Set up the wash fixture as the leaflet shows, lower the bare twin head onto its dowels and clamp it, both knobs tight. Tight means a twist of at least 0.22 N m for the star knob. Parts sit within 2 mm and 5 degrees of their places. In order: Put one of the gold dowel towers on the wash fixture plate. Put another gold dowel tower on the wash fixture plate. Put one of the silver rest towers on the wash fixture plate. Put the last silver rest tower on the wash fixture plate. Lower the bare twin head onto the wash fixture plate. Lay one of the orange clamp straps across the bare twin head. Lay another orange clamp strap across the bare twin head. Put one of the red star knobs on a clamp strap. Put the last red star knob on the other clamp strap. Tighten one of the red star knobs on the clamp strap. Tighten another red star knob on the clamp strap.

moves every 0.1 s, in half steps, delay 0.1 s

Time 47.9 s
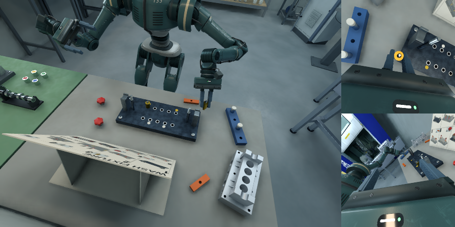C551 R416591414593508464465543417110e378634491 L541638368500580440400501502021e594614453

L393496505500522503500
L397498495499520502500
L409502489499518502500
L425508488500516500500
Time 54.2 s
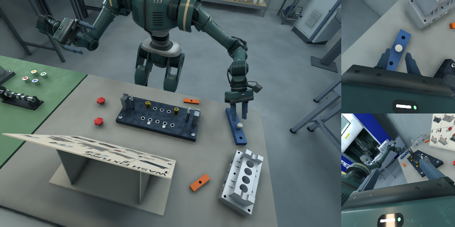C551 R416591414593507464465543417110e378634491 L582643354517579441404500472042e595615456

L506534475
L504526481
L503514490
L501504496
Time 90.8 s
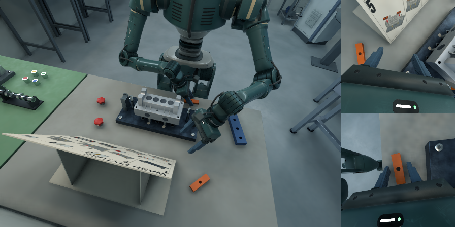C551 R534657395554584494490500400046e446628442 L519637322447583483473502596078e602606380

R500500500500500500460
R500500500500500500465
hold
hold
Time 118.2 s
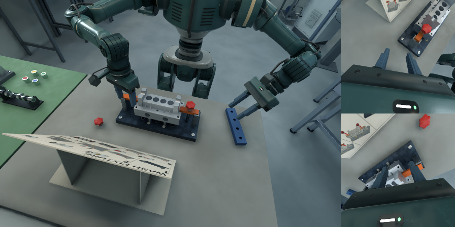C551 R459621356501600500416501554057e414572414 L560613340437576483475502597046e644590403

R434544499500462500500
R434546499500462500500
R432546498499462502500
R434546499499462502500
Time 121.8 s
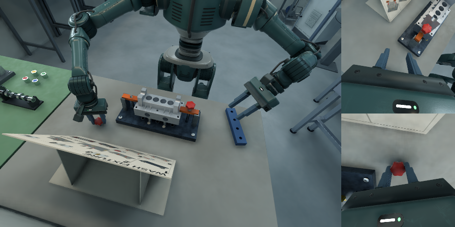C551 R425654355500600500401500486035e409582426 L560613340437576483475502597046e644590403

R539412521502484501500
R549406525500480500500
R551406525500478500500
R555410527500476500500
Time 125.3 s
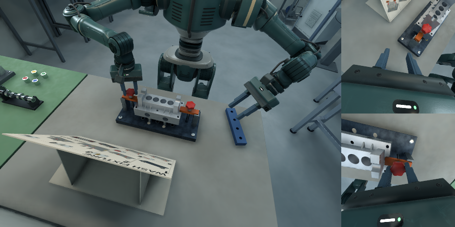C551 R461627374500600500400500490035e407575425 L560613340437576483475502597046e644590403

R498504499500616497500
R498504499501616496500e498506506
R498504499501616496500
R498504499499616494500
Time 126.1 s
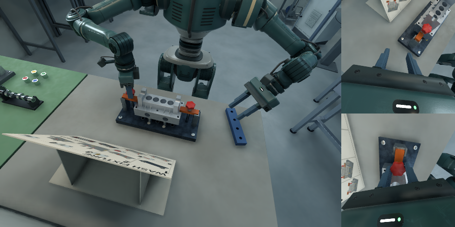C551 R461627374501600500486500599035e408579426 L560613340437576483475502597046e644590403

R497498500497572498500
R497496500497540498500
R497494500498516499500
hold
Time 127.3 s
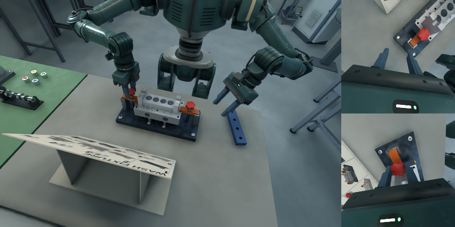C551 R461627373501600500538500592035e408581426 L546615346459590486465498594050e631594390

L439506527512484469500e405498434
L440506528512486469500e412478437
L443506528512488469500e416460439
L447504526513488472500e421458448
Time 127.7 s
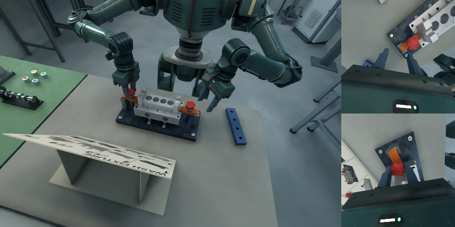C551 R461627373501600500538500592035e408581426 L535617351479597491456498590050e612594376

L452502522510488475500e428462460
L463502518508490481500e444466472
L473502513507494487500e460468481
L487502508505498494500e478480489
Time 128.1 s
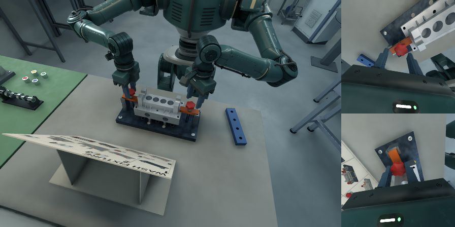C551 R461627373501600500538500592035e408581426 L525617355497600498448500586050e597586367

L494500505501500498500
hold
hold
hold
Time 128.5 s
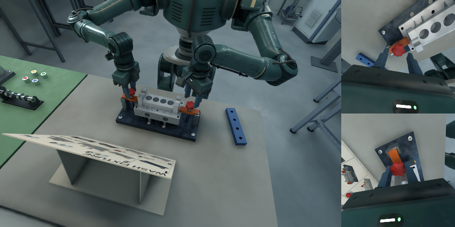C551 R461627373501600499538500592035e408581427 L523618356500600500447500585050e595583365

hold
hold
L499498502
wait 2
R497496500500502500514 L499518502500500500497e506496499
R498498499499502502511 L500534503501500498500e508490499
R501500498 L503540502e511486498
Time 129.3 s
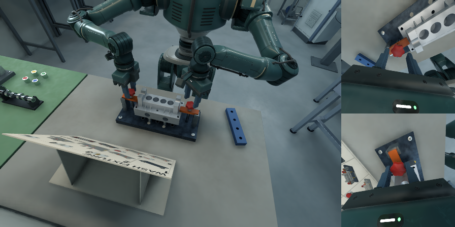C551 R461627373501600500539500592042e408581427 L523620356500600500447500585047e595583365

R503502500499494502500 L502534501500494500500e510486497
R501502498499470502500 L500522500500470500500e506496499
R500498500499442502500 L499508502500442500500
R500498500500414500500 L499500502500414500500
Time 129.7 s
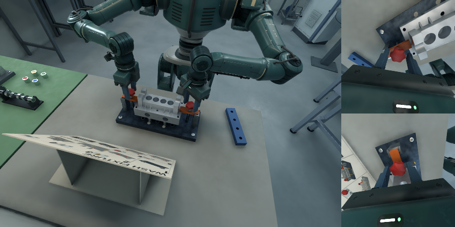C551 R461627373500600499526501597046e408581426 L523626356501600500436500577047e597581365

R500500500500396500500 L500500500500396500500
R500500500499388502500e496484499 L500498500499388502500e500502500
R500500500499386502500 L500500500500386500500e504492498
R500500500499386502500 L500500500500386500500
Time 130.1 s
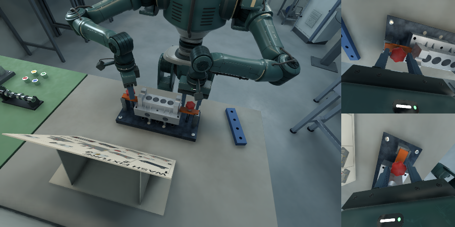C551 R461627373501600499454502589046e407578426 L523626357500600500401500514047e596583366

R500500500499386502500 L500500500500386500500
R500500500499386502500 L500500500498386499500e500502500
R500498500502386501500 L500500500498386499500e502490497
R500500500502386501500 L500498500500386500500
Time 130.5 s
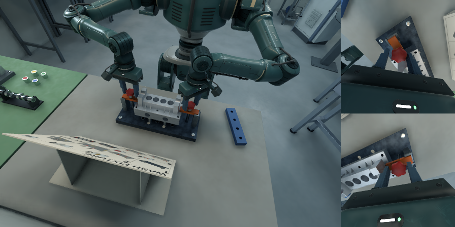C551 R461627373501600499404502528046e407576426 L523626356500600500422500437047e596583366

R500500500499386502500 L500500500500394500500
R500500500499386502500 L500500500500428500500
R500500500499386502500 L500500500500464500500
R500500500499386502500
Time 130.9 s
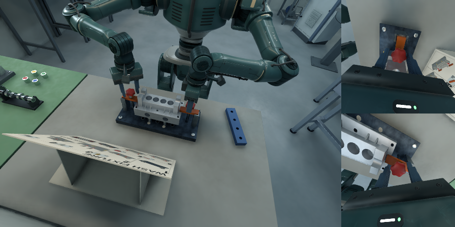C551 R461627373501600500414501449046e407574425 L523626357500600500474500403047e596584366

R500500500499386502500 L500500500500498500500
R500498500500386503500
R500500500502386501500
R500500500500386500500e498486499
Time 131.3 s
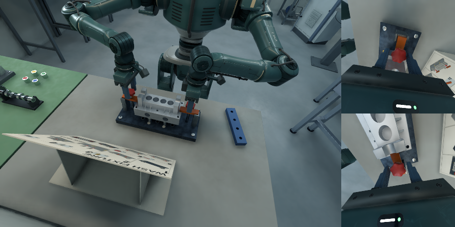C551 R461627373500600500479500402046e407573425 L523626357500600500477500403047e596584366

R500500500500386500500
R500500500499386502500
R501500498499386502500
R498500499499386502500
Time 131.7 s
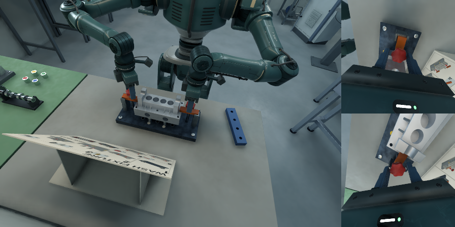C551 R461627373500600499557499418046e406571425 L523626357500600500476500403047e596584366

R500500500500386503500
R500500500500386503500
R500500500500386503500
R500500500499386502500
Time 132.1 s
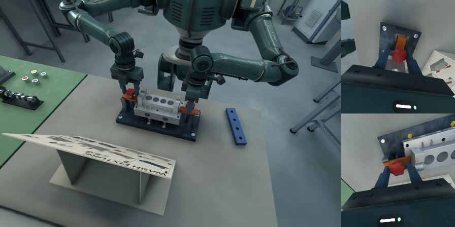C551 R461627373500600499599500485046e406570424 L523626357500600500476500403047e596584366

R500498500500392500500
R500498500500422500500
R500500500500458500500
R500502500500482500500
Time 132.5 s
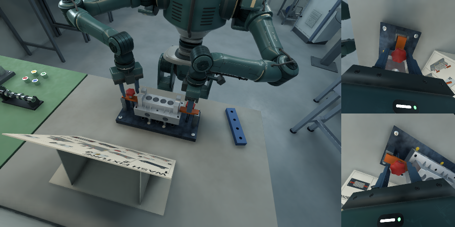C551 R461627373501600499588500548046e406569425 L523626357500600500476500403047e596584366

R500500500
hold
hold
L498500499
L498502496
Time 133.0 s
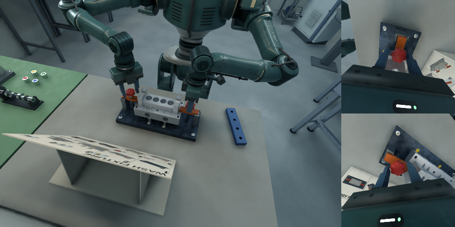C551 R461627373501600499585500552046e406569425 L523626357500600500476500403047e596584366

hold
L498500499
hold
hold
R500500500500500500460 L500500500500500500460
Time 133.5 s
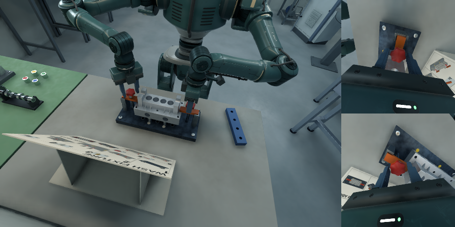C551 R461627373501600499585500552046e406569425 L523626356500600500476500403047e596584366

R500500500500500500460 L500500500500500500460
R499500502500500500460 L500500500500500500460
R499500502500500500463 L500500500500500500490
R499500502500506500500 L500500500500504500490
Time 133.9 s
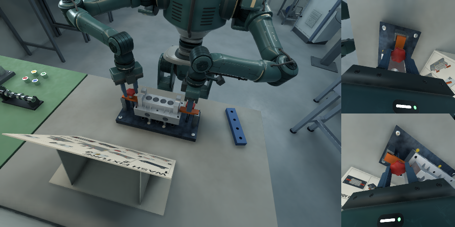C551 R461627373501600499585500552036e406569425 L523626356500600500476500403036e596584366

R499500502500530500500 L500500500500528500490
R499500502500558500500e502498497 L500500500500558500500
R499500502500586500500 L500500500500586500500
R500500503501604498500 L501502498500604500500
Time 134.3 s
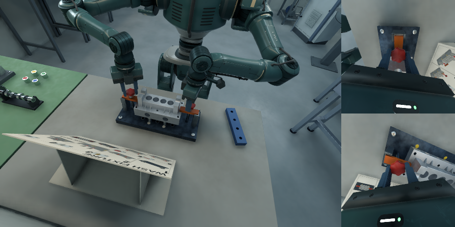C551 R461627373500600499596500526036e406569425 L523626356500600500451500413036e596583366

R500500503501614498500 L500502497500612500500
R500500503501616498500 L500502497500614500500
R503502502500614497500 L500502497500614500500
R503502502501614496500e499500502 L500502497500614500500
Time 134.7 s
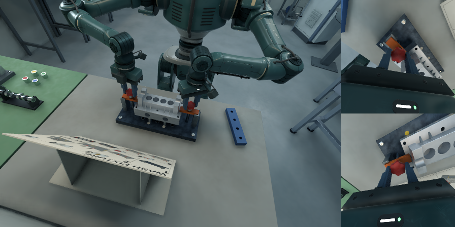C551 R460627373499600499586501449036e406570425 L523626356500600500403500475036e597580365

R503502502499614494500 L498502496501614498500
R503502502498614496500 L497502498501614498500
R504502501498616496500 L497502498500614500500
R504500501498616496500 L497502498500614500500
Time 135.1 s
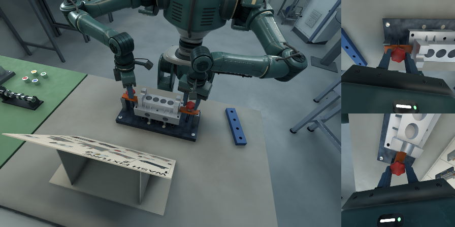C551 R460627374499600501522501402036e406570424 L523626356500600500415500553036e597577364

R506500499496614495500 L497502498500614500500
R506502499496614495500 L496502499500614500500
R506502499497614498500 L496502499500614500500
R504502498497614498500 L496502499501614498500
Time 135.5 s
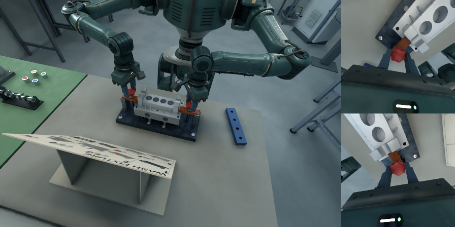C551 R460627374500600501444501417036e406573425 L523626356500600500480500598036e598574363

R504502498497616498500 L494502501501616498500
R502502497497616498500 L494502501503616500500
R502502497497614498500 L496502502503614500500
R502502497497614498500e500506503 L496502502503614500500
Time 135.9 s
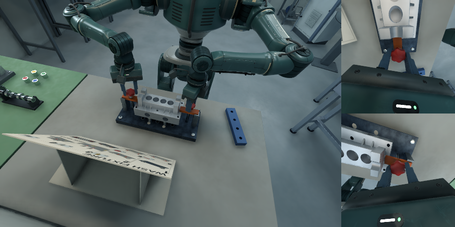C551 R461627374500600501401501484036e407575426 L523626356500600499558501581036e598572363

R501502496497616498500 L496502502503614500500
R501502496497616498500 L498502503501616498500
R501502496497614498500 L498502503501616498500
R498502496497614498500 L498502503502614497500
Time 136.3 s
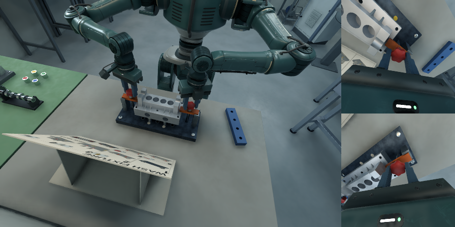C551 R461627374501600501421500561036e407577426 L523626356499600499599501513036e598570363

R498502496497616498500 L498502503502614497500
R497502498497616498500e499506504 L499502504502616497500
R497502498497614498500 L500502503501616498500
R497502498498608499500 L500502503501608498500
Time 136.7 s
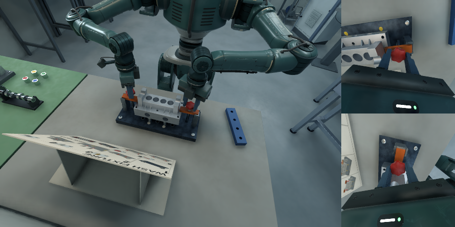C551 R461627374501600500490500600036e408579426 L523626356499600500577501437036e598569362

R496502499497578500500 L500502503500580497500
R497502500497544500500 L500502503500548497500
L502502501500522497500
hold
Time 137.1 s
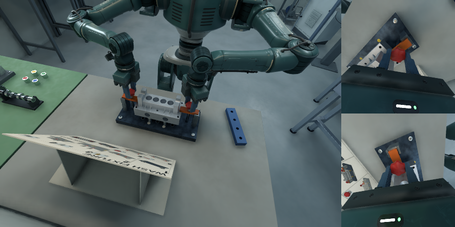C551 R461627373501600500538500593036e408580426 L523626356499600500537500407036e598568362

R497502500497500500500
hold
R497502500497500500514 L502502501500500497514
R497502500497500500511 L502502501500500497511
hold
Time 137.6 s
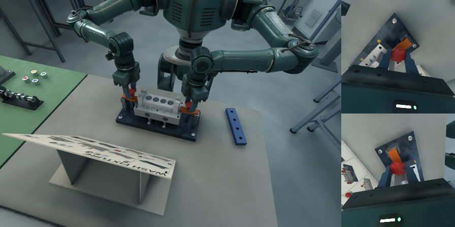C551 R461627373501600500538500592037e408580426 L523626356499600500536500407040e598568362

hold
R500500500500494500500 L500500500500494500500
R500500500500470500500 L500500500500470500500
R500500500499442502500 L500500500500442500500
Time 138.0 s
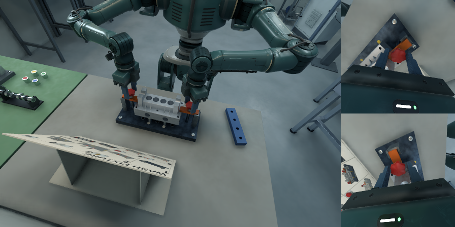C551 R461627373501600499537501593047e408580427 L523626356500600500537500407047e597568362

R500498500499414502500 L500500500500414500500
R500500500499396502500 L500500500500396500500
R500500500499388502500 L500500500498388499500
R500500500500386503500 L498500499498386499500
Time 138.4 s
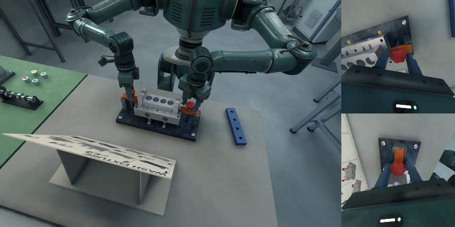C551 R461627373501600499482502598047e407579426 L523626356500600500581500441047e597569362

R500498500500386503500 L498500499500386500500e500500500
R500500500500386500500 L500500500499386502500
R500500500500386500500 L502500501499386502500
R500500500499386502500e497484498 L500500500500386500500
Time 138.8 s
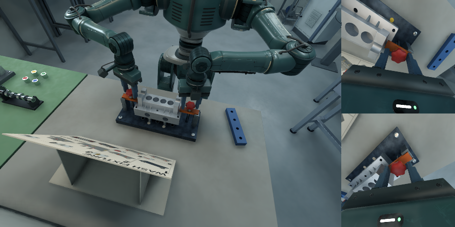C551 R461627373501600499416501554047e407577426 L523626356500600500598500518047e597570363

R501500498499386502500 L500500500500386500500
R500500500499386502500 L500500500498386499500
R500500500499386502500 L500500500498386499500
R500500500499386502500 L500500500500386500500
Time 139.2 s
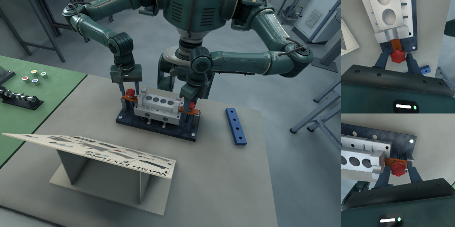C551 R461627373501600500403501476047e407575426 L523626356500600500554500584047e597572363

R500500500500388503500 L500500500499388502500
R500500500502388501500 L500500500499388502500
R500500500502386501500 L500500500500386500500
R500500500500386500500 L500500500500386500500
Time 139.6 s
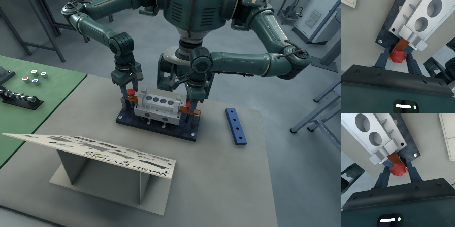C551 R461627374500600500451500413047e407573425 L523626356500600500476500597047e597574363

R500500500499386502500 L500500500498386499500
R500500500499386502500 L500500500498386499500
R500500500499386502500e498486499 L500500500500386500500
R500500500499386502500 L500500500500386500500
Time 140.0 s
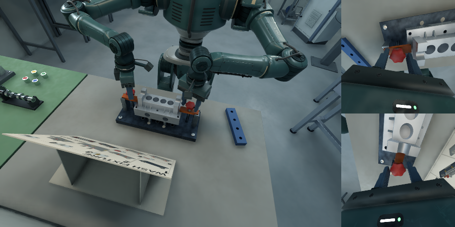C551 R461627373500600500530500405047e406572425 L523626356500600500413500549047e597577364

R500500500500386503500 L498500499500386500500
R500500500500386503500 L498500499500386500500
R500500500502386501500 L500500500500386500500
R500500500500386500500 L500500500498386499500
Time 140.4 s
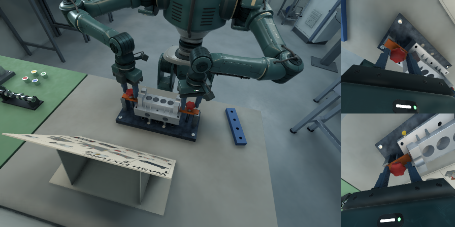C551 R461627374500600499585500448047e406570425 L523626356500600500402500479047e597580365

R500500500499386502500 L500500500498386499500
R500500500499392502500 L500500500500392500500
R500498500500422503500 L500500500499424502500
R500500500502456501500 L500500500500460500500
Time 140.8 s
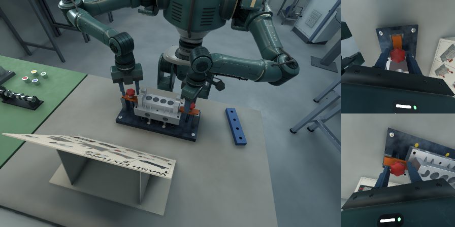C551 R461627374500600498594500535047e406569425 L523626356500600500456500410047e596584366

R500500500500482500500 L500500500500486500500
L499500502500496500500
hold
L500500500
